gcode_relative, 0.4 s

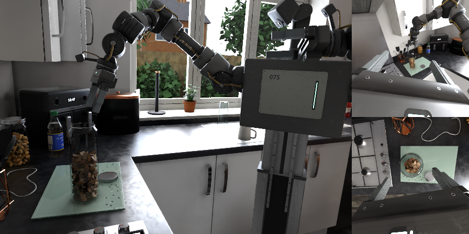R 510 -590 329, 29 -21 -93, -60 -80 0, 110. L 398 -60 529, 20 -98 -7, -92 -16 -35, 110. Camera 1155 -1 473, -89 -40 -20, -41 91 4

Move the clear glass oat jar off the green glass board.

T1 G91 G1 X5.8 Y-5.7 Z-21.9
